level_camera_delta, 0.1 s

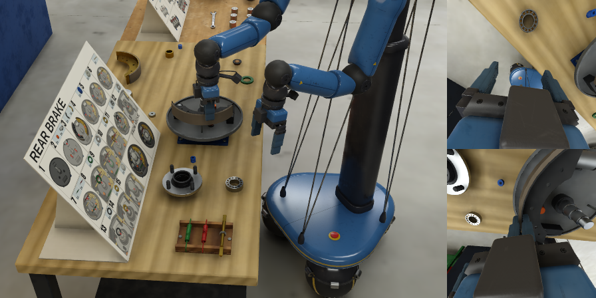R -54 1040 1456, 0 100 0, -23 0 97, 8. L 116 1042 1325, -12 99 -7, -51 0 86, 94. Base. Camera 2038, -1 63 78, 100 1 0

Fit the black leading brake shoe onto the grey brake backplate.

R500509500501502501492 L500500500 B500500500
